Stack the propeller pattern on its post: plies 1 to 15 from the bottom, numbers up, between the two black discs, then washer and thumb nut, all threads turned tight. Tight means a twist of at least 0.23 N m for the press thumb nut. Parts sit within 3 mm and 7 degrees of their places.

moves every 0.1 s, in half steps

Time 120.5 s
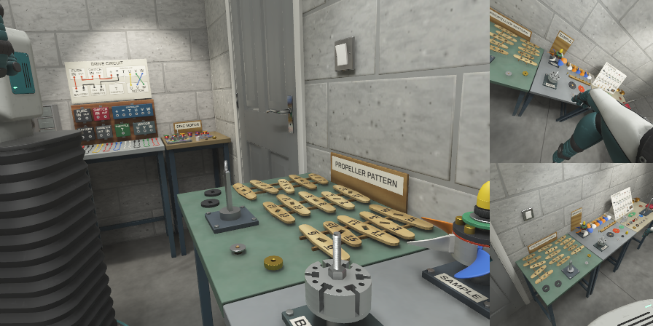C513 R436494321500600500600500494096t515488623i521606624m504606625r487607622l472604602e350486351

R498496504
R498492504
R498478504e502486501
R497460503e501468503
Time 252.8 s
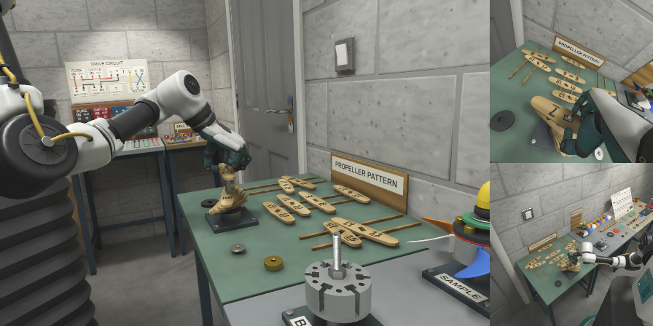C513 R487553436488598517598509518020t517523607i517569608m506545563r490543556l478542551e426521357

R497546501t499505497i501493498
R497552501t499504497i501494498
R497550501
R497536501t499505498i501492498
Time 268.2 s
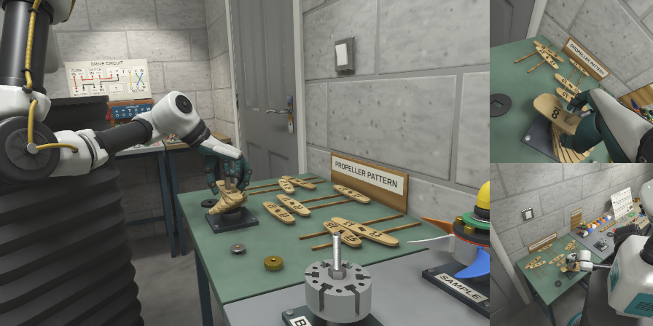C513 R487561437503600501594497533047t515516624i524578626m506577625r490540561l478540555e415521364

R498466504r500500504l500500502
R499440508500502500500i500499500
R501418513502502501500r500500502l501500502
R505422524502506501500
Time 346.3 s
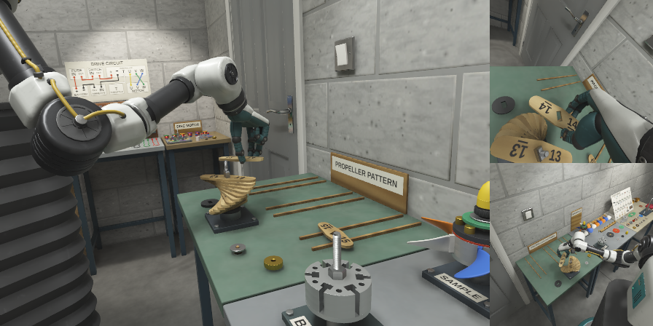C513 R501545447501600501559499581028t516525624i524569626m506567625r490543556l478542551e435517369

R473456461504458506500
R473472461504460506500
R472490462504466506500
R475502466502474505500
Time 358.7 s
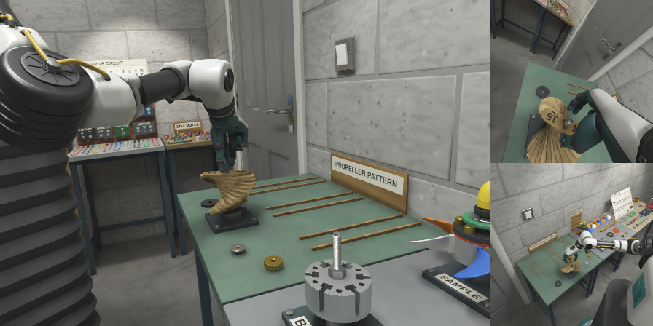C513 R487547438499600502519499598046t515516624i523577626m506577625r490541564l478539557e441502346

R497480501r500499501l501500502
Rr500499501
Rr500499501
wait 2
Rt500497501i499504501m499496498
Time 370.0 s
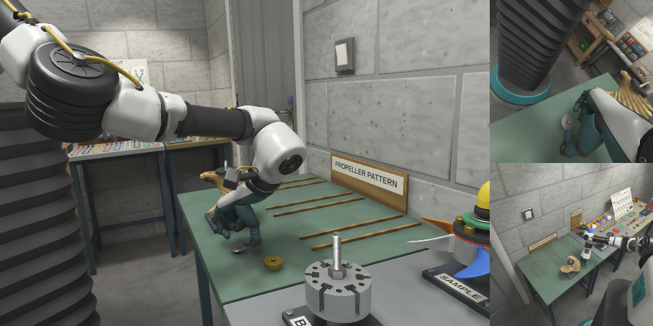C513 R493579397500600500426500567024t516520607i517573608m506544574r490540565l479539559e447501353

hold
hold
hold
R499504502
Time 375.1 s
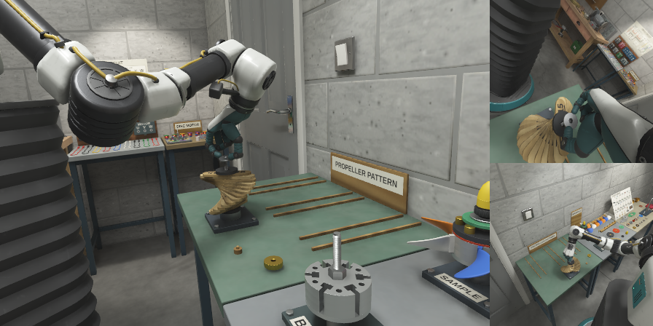C513 R487545438502600500425501566016t518525607i518566607m507545563r490543556l478542551e450506371

R498496504
R497496501497500501500
hold
hold
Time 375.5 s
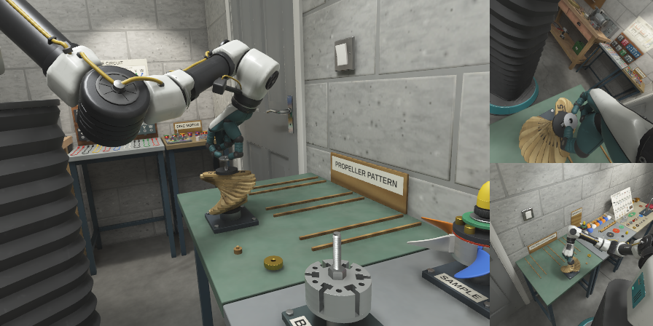C513 R487545438499600496425502566016t518525607i518566607m507545563r490543556l478542551e450507374

hold
R497496501
R497496501497500501500
R498498499492500503500
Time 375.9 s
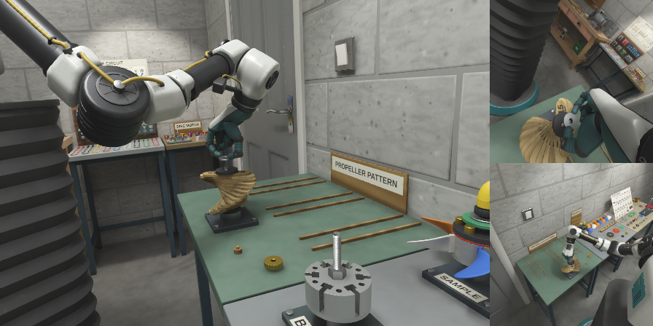C513 R487545438499600495425503566016t518525607i518566607m507545563r490543556l478542551e450507374

R497500501490500502500
R497504501
R497506501497500501500
R498508499
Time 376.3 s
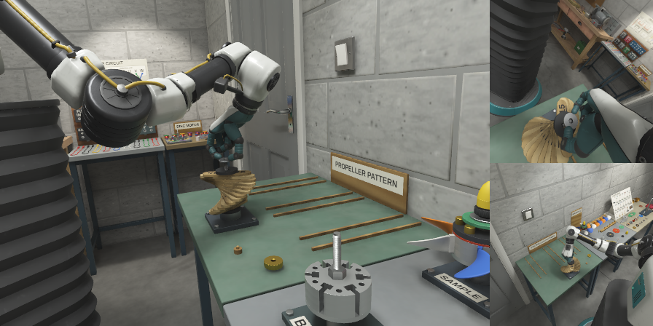C513 R487546438497600491425504566016t518525607i518566607m507545563r490543556l478542551e450508378

R498510499
R498512499
R497514501
R497514501
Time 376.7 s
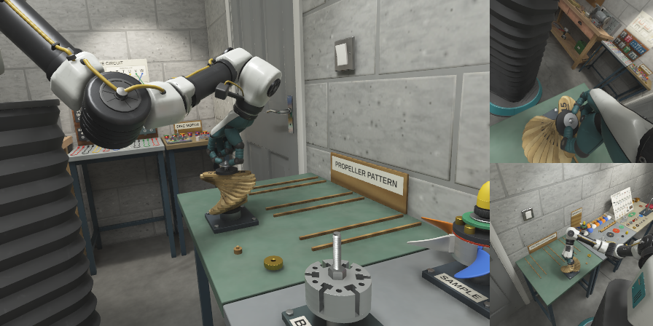C513 R487549438497600491425504566016t518525607i518566607m507545563r490543556l478542551e449509379

R497512501
R498510499
Rt500505498i500496499
Rt499500500i500499500
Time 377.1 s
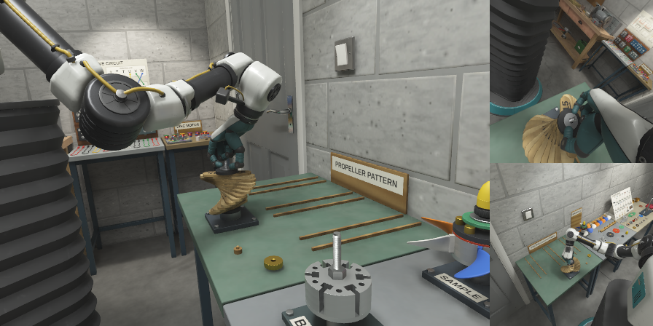C513 R487551438497600491425504566016t518525607i518566608m507545563r490543556l478542551e448509379

R497496501t500498500i500502500
Rt500495500i500504500
Rt499492500i499508500m500499503r500499502l500499501
Rt499495499m500499507r500498504l500500503
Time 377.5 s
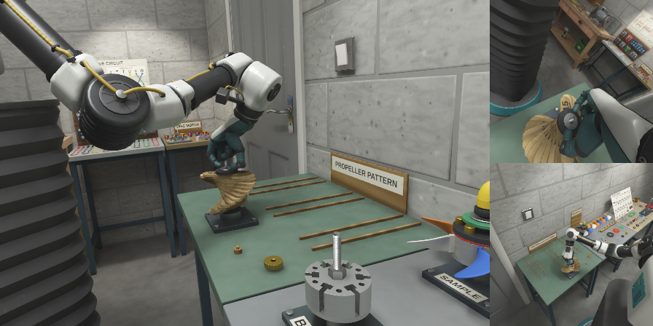C513 R487551438497600491425504566025t517519607i517572608m507545565r490542557l478541552e448509379

Rt499499499m500498507l500499504
R497494501m500499507r500497504l501497504
R497482501r500498504l501498505
R498468499500502500500m500500503
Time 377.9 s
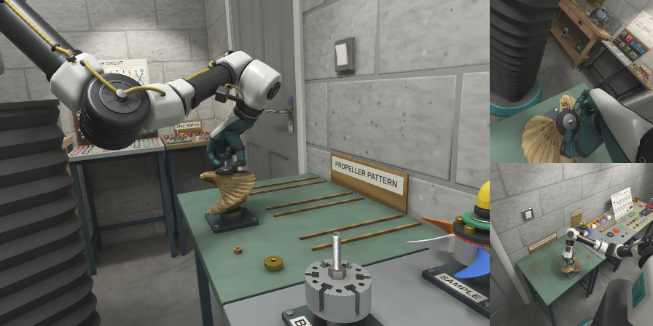C513 R487550438497600491425504566025t516519606i517575608m507543573r490539563l478539557e448509379

R498458499r500500502
R496460498500500500500r500500502l500500502
R497472501
Rm500500501r500501501
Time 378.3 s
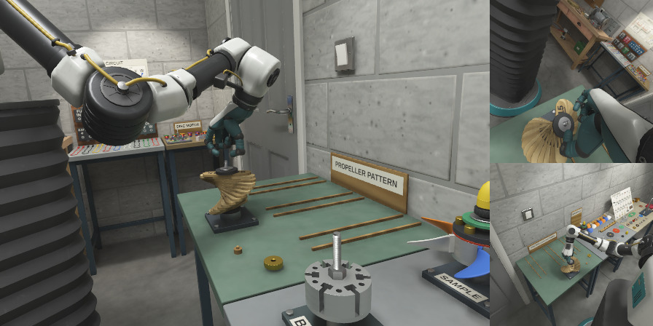C513 R487544438497600491425504566025t516519606i517575608m507543574r490539565l478539560e450507377

Rr500501501
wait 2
Rt500500501i499501502
Rt501495508i500507510m499501511
Rt503485516i502519517m498510532
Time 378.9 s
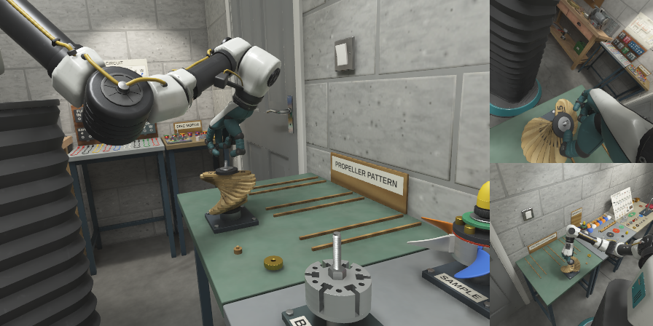C513 R487544438497600491425504566025t516519607i516576609m507543575r490540566l478539560e450507377

Rt499475516i505526514m499538547
Rt499475508m501560537
Rt498484501i505507500m502546518
Rt499492498i503503499m501528502
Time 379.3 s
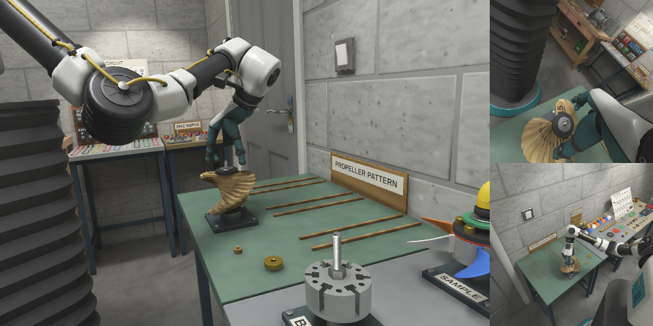C513 R487544438497600491425504566093t516491624i521601626m506595626r490540566l478539560e450507377

Rt499497499m500511499
Ri501506498
hold
hold
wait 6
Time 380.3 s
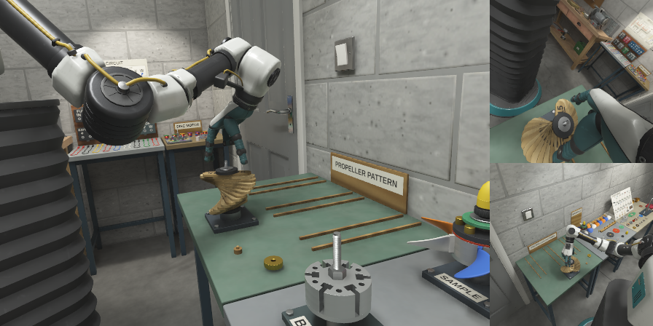C513 R487544438497600491425504566096t515488623i523604625m506606625r490540566l478539560e450507377

hold
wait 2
R498494480500502500500t500515501i501491500m500489500
R499494456501504498500t500517501i501488500m500487500
R502494423503512499500t500515501i500488500m500487500
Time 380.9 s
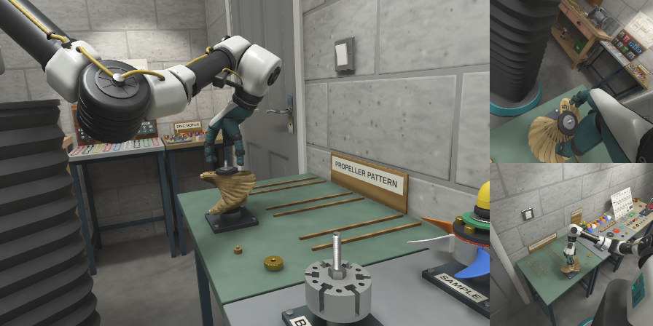C513 R487543433498600491427504568077t515502624i524593625m506595625r490540566l478539560e451505372

R505498405504518500500t500513500i500489500m500487500
R515506398505526498500t500514500i500487500m500488500
R522520401505530498500t500512500i500488500m500488500
R531536411505530498500t500504500i500494500m500490500
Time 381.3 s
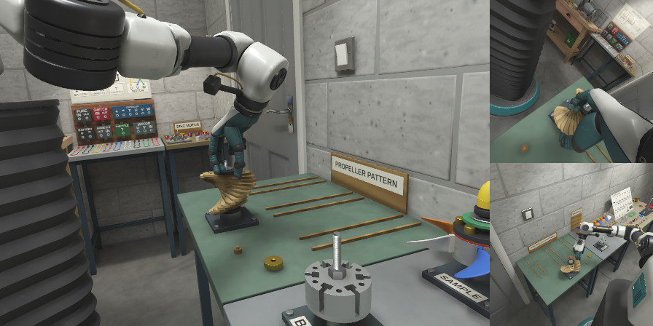C513 R491546413497600495439502579049t515516624i524579625m506581625r490540566l478539560e454486345

R537550418503528497500t500502500i500495500m500495500
R542560426503526497500t500498500i500499500m500501500
R541564428503524497500t500504500i500497500m500499500r500500499l501500499
R540566430503522497500t499502500m500498500r499500500l501500500
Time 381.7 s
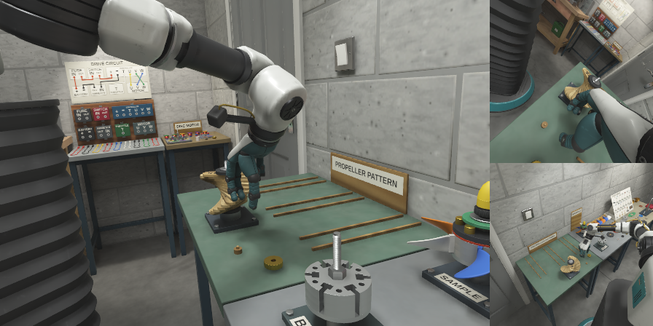C513 R499558399498600498454501589045t515518624i524576625m506578625r490540565l479539559e454477338

R539568432502520496500t500505500i500497500m500497500l500500499
R539570434502518496500t499500500i500499500r500500501l500500501
R535566437501516498500t500499500l500500501
R529554447501514498500i500501500l501500500
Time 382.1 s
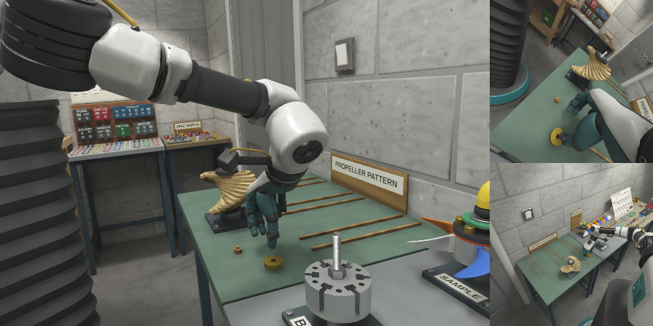C513 R506570387499600500464500593041t515519624i524575625m506576625r490540566l479539560e452486342

R519540460501510498500
R509522478
hold
hold
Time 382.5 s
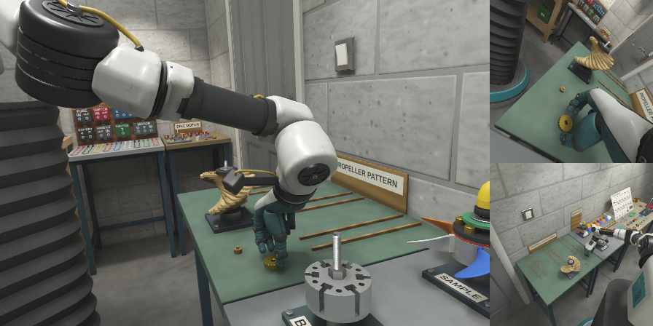C513 R509577381500600500468500595043t515518624i524575625m506576625r490540566l479539560e451490345

R497496501
R497496501500502500500
hold
hold
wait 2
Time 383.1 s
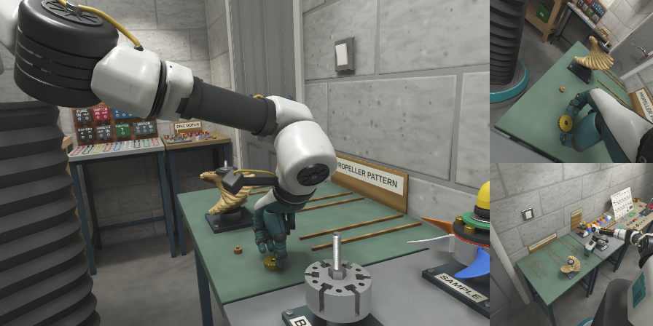C513 R509577381500600500469500595043t515518624i524575625m506576625r490540566l479539560e451490345

R497502501
R497508501
R497512501
R497510501
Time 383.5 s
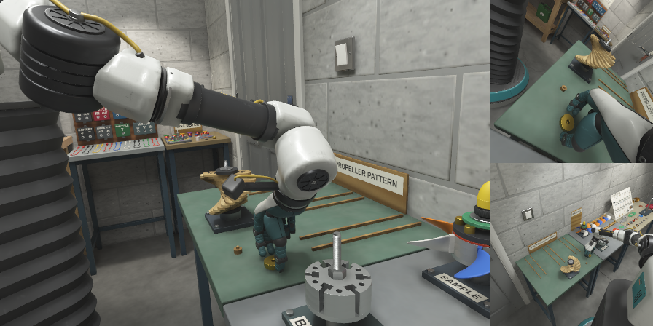C513 R509578381500600500469500595043t515518624i524575625m506576625r490540566l479539560e451492347

R497508501
R497504501t500505500i500495500m500496500
R497502503
R497500501t500505500i500495500m500496500
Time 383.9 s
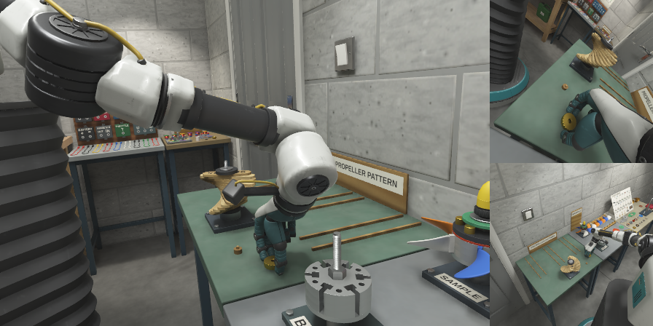C513 R509580381500600500469500595035t515522624i524571625m506572625r490540566l479539560e451493348

Rt500504500i500495500m500496500
Rt500504500i500495500m500496500
Rt500504500i500495500m500496500
Rt500500499i500500499m500496500
Rt500505499i499497499m500499500
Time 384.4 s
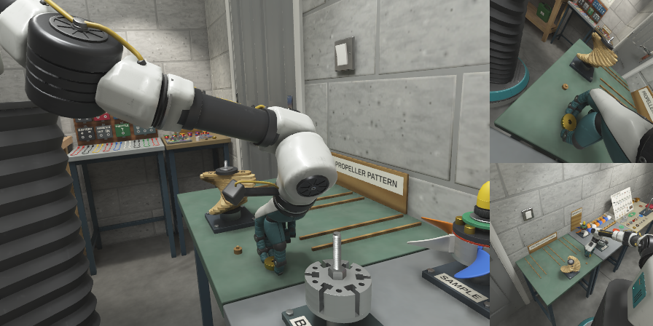C513 R509580381500600500469500595029t515523625i524567626m506568625r490540566l479539560e451493349

R495486511498498499500t501513497i499494498m500496498r500500498l500500498
R488468528498494499500t502521495i499490498m500493497r500500497l500500497
R478444552500488500500t502521495i499490498m500492497r500500497
R468426571500484500500m500491497r500500497l501500497
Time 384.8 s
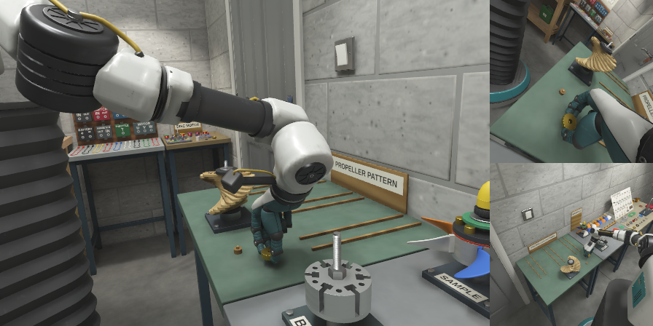C513 R507576386500600499465500594027t515526624i524567625m506568625r490540564l479539557e451491345

R462416586500478500500i498489497r500500497
R458414591499476502500r500500497l501501498
R459414593501472503500r500500497l500500498
R460412591501470503500
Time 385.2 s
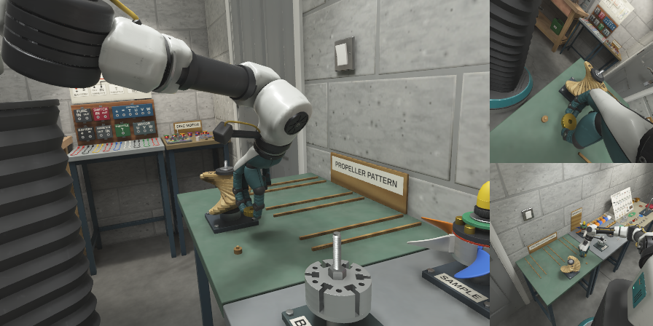C513 R500560402500600499451501587026t515526624i524567625m506568625r491540560l479540554e453485342

R461414592501468503500r500501497l500500498
R460414591499468502500
R461420594499470502500
R463430599499476502500r499501499l500501499
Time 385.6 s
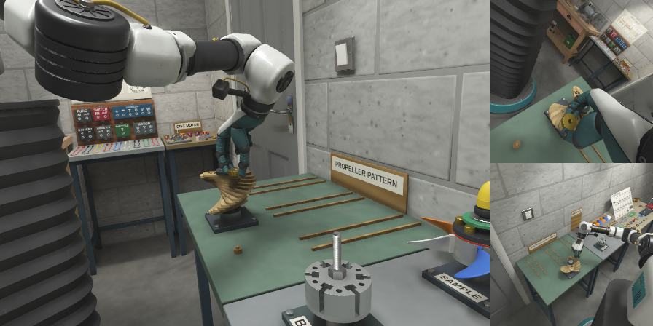C513 R493544420499600499434500575026t515526624i524567625m506568625r491541558l479540552e455490350

R465452598499482502500
R472480588499486502500
R482500560499488502500r500501499l500501499
R491504531
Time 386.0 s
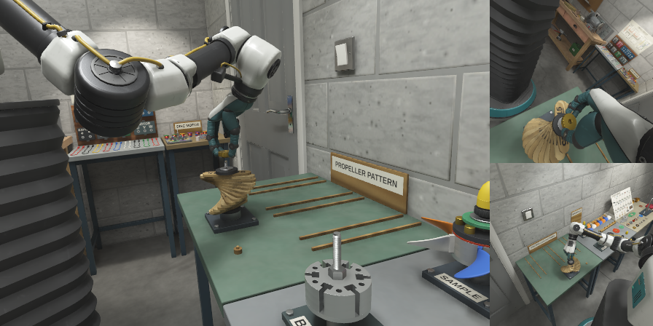C513 R487539436498600498426499567026t515526624i524567625m506568625r490541557l478541552e453503369

R497500507
hold
hold
hold
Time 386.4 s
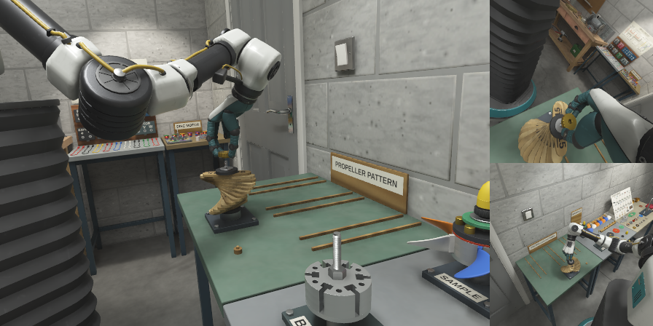C513 R487540437498600498425499567026t515526624i524567625m506568625r490542556l478541551e452504371

hold
R497502503
R497508501498500499500
R496512500
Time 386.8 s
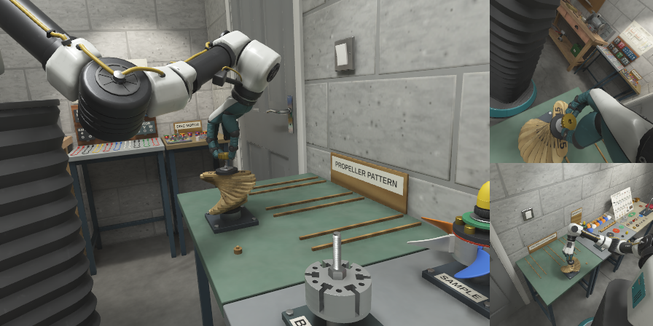C513 R487541437498600498425500567026t515526624i524567625m506568625r490542556l478541551e452504371

R496510500
R497510501
R497512501
R497512501
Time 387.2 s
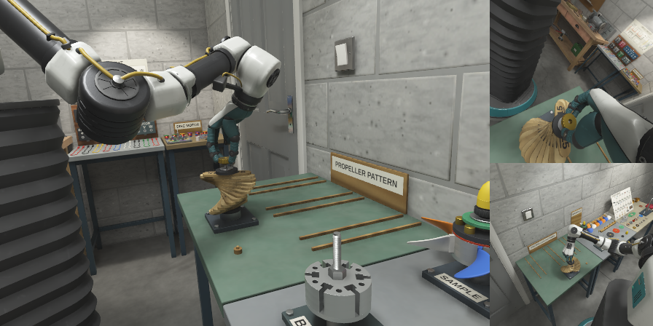C513 R487543437498600497425500567026t515526624i524567625m506568625r490542556l478541551e451506372

R497510501
hold
hold
hold
R497498501502510496500t501519495i499491498m500493498r500501499
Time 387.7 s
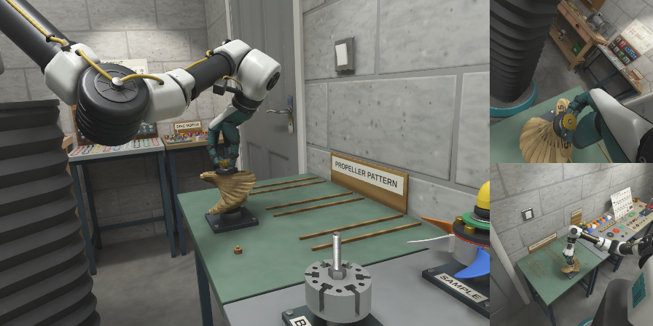C513 R487545437498600497425500567026t515525625i524566625m506567625r490542556l478541551e450506373

R497496501504528495500t501517495
R498498499504560495500i499492498
R498498499502588496500t501516496m500494498
R498498499501602498500
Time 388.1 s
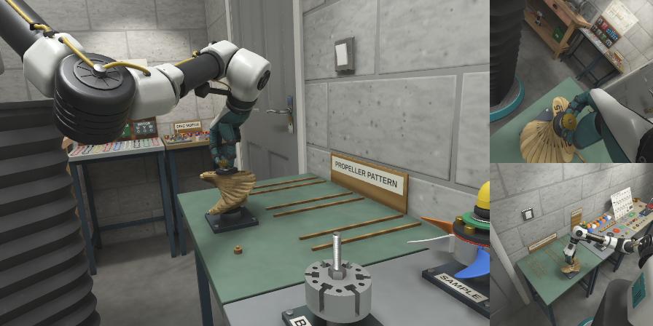C513 R487545437500600499452501588027t515526624i525566626m506568625r490543556l478541551e449503359

R499498502500604500500t502515497
R499498502500602500500
R499498502500602500500
R499498502499602497500
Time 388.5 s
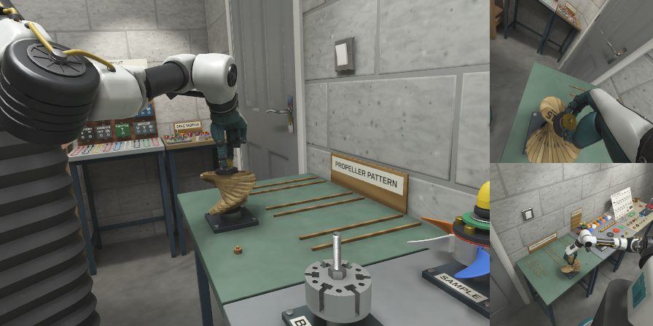C513 R487545437500600500519500598027t514526625i525567626m506568625r490543556l478541551e441502347

R499498502498604499500
R499498502498608499500
R500498500498612499500t503514496i498492498
R500498500498612499500
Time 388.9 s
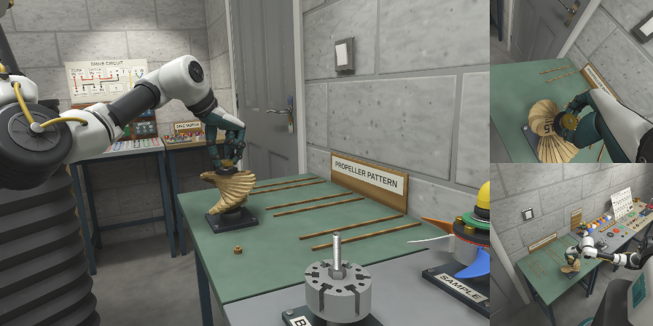C513 R487545438499600500578500562027t515526625i525567626m506568625r490543556l478541551e422520361

R500498500498612499500
R500498500498612499500
R500498500496612500500
R498498499497612501500
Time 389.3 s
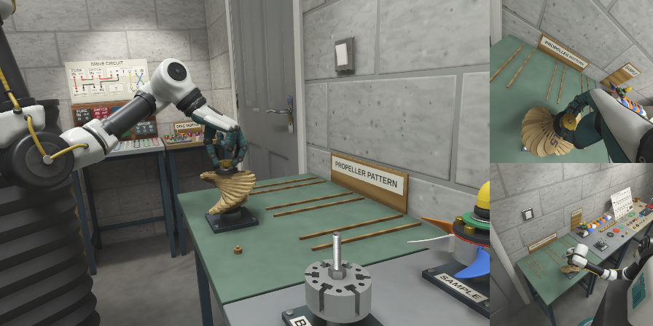C513 R487545437499600501600501492027t516526624i524567626m506568625r490543556l478541551e408528389

R498498499497612501500
R498498499498586499500t501507499i499496499m500497499
Rt499500500i500499500m500500501
R498498499498486499500t500498500i500502500m500502500
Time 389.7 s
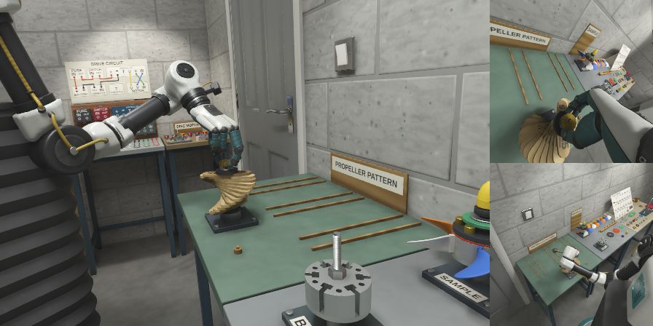C513 R487545438500600500580500440028t515525625i524567626m506568625r490543556l478541551e410526404

R498500499499430502500t501496500i500505500m500504500
R496500498500392500500t500496500i500507500m500506500r500499502l500499501
R498496499501376498500m500504500r500498506l501497503
R497494501503374499500i499502500m500501500r500499504l501498505
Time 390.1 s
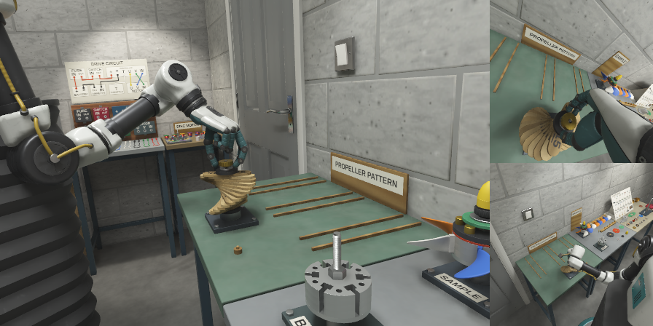C513 R487546437499600499600501494039t515520625i524574626m506574625r490541558l478540552e408528389

R499494502503378499500r500499503
R497494503502380501500r500499505
R497496503502382501500l500500502
R496494505502386501500r500500504
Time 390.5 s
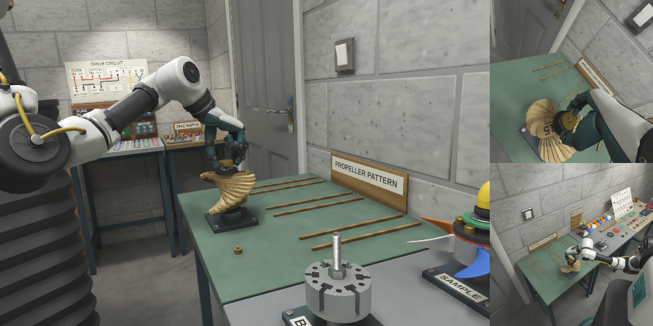C513 R487545437500600499574501568039t515520625i523574626m506573625r490540564l479539556e424519359

R497496503502390501500t500501500l500500502
R497494503502394501500
R498496504502396501500l500500502
R500494504502398501500
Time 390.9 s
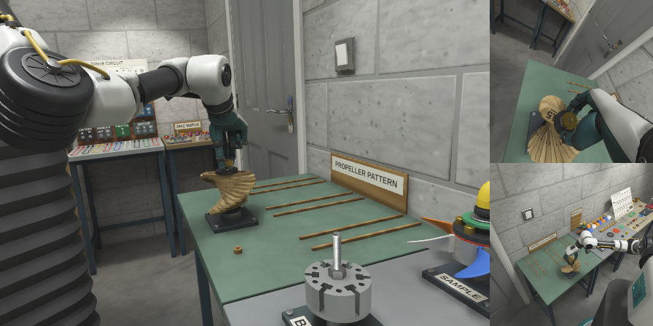C513 R487545437500600498512502599038t515520625i523574626m506573625r490540566l479539558e442502347

R500494504502398501500
R498494504504394502500
R496494505504396502500t500506500i500494500m500495500
R496494505501420503500
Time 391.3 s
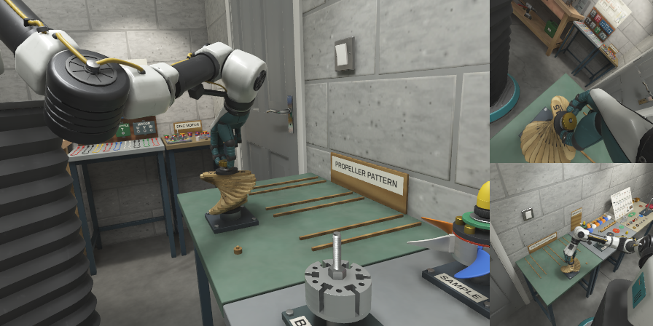C513 R487545437501600500446500584036t515522625i523573626m506572625r490540566l478539559e449503361

R497494503499456502500t500506500i500494500m500495500
R497496501500498500500t499501500i500494500m500495500
R498496499500532500500t499501499i500494500m500495500
R498498499498568499500t499507498i500497499m500499499
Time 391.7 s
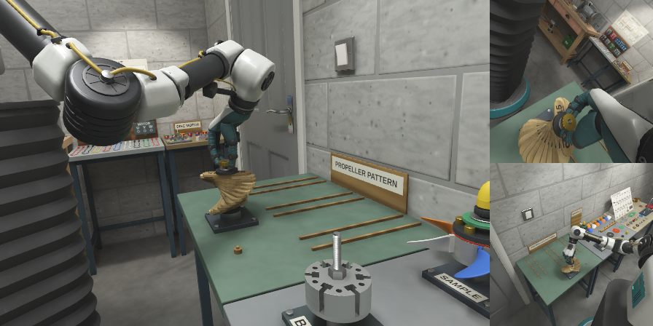C513 R487545438500600500437500578029t515523625i524566626m506567626r490540566l478539559e449504364

R501498498498594499500t501514497i499496498m500497498r500500498l501500498
R500498500500606500500t502519496i499494498m499494497r500500497
R499496502501604498500t503517496i499492498m499492497l501501497
R497496503501602498500t502515496r500500497
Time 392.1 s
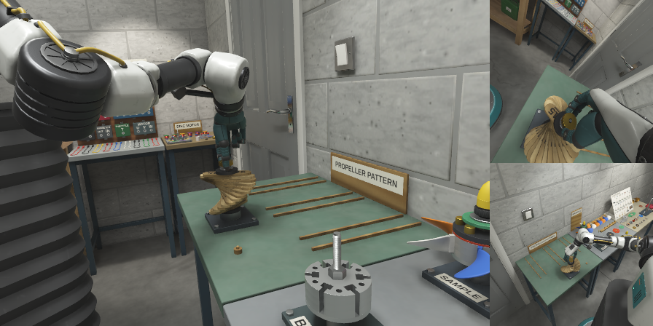C513 R487545437500600499497501600027t515526624i524568626m506569625r490540563l479539557e445500349

R498498504501602498500t502512497r500500497l501500498
R498498504500606500500i498492498m500492498l500500498
R499496502500610500500t502513497r500500497l500500498
R499496502498612499500t502515496i498492497l500500498
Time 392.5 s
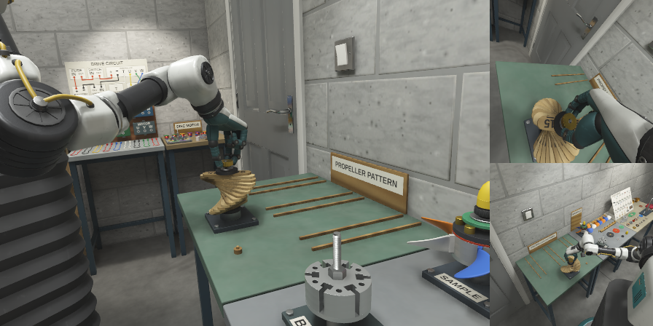C513 R487545437499600500554500584027t516526625i524567626m506568625r491540560l479540555e429514353

R499498502498616499500m500492497r499501497l500501498
R499498502498616499500l500501498
R499498502498618499500m500493497
R499496502497620501500
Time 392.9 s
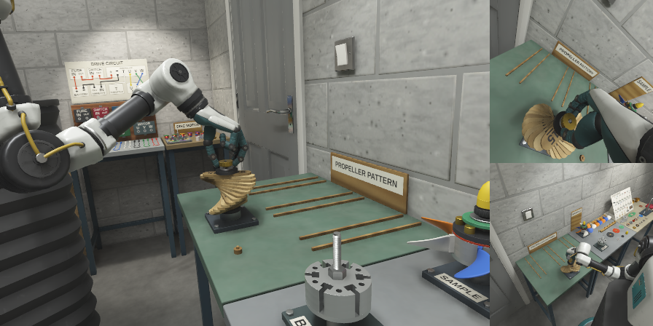C513 R487545437500600501599500513027t516525625i523567625m506567625r490541557l479541552e410528382

R499496502497624501500i499492498r500501499l500501499
R497496501497622501500
R497496501496586500500
R497496501498542499500t500515496r500501499
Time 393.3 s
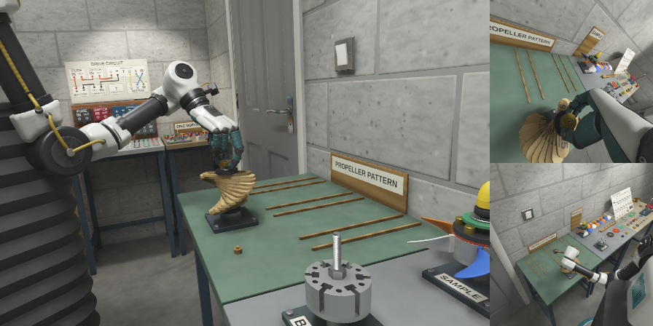C513 R487545438500600500581501442027t516526624i524567625m506568625r490542556l478542551e410526404

hold
R496496498500500500500t501511498i499494499m500494499r500501499
hold
R498496499t501507499i499496499m500497499
